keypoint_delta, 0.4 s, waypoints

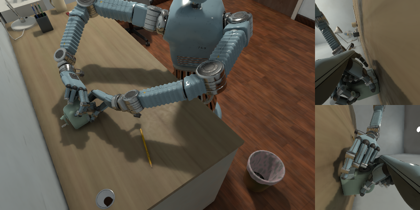R -375 658 541, -35 65 -67, 74 -24 -63, 63, tips 15 44 129, 25 124 128, 6 124 128, -10 64 57, -22 62 51. L -338 708 570, -72 50 -49, 55 -1 -83, 46, tips 16 -41 128, 16 -137 127, 7 -69 81, -9 -63 72, -21 -60 63. Camera 1487, -5 77 64, 100 6 0

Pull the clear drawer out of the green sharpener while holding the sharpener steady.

R500500499511496492488504510t501517500i499483498m501485497r500500501l501500500 L488499490498500505503500498t500500500i500500500m500500499r500500500l501500499
